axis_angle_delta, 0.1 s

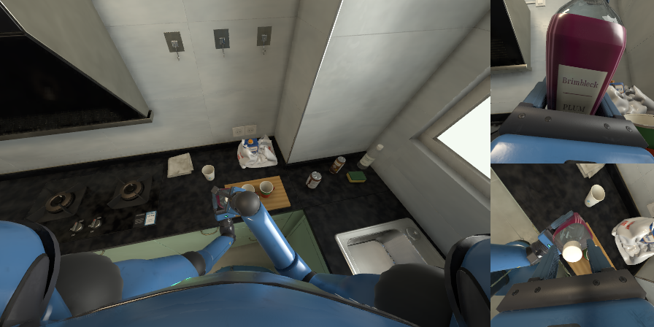R 405 80 269, 44 35 -83, 90 -20 39, 54. L 479 129 167, 80 16 58, 34 -91 -22, 73. Base. Head 2 53. Camera 105 3 915, 61 2 -80, 3 -100 0

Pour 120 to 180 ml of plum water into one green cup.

right position: -0.1 0.1 0.0
left position: 0.0 0.0 0.1; rotation: 0.49 -0.87 0.00 0.2; gripper: 7.0
base: 0.0 0.0 0.0
